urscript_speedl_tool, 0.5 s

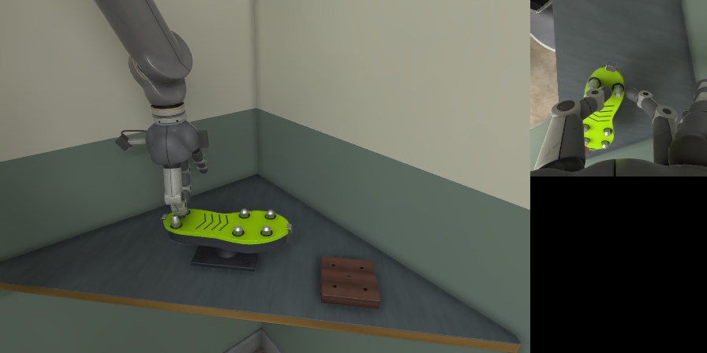R -175 353 563, 0 100 0, -6 0 100, 24, tips 0 -24 176, 30 124 157, 0 23 179, -30 125 157. Base. Camera 461, -1 47 88, 100 1 0

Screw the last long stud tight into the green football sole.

speedl(in_tool([0.000, 0.000, 0.008, 0.00, 0.00, -2.06]), a=5)
rq_move(215)
set_thumb([0.000, 0.000, 0.000])
set_index([0.000, 0.000, 0.000])
set_middle([0.000, 0.000, 0.000])
set_ring([0.000, 0.000, 0.000])
set_base([0.000, 0.000, 0.000])
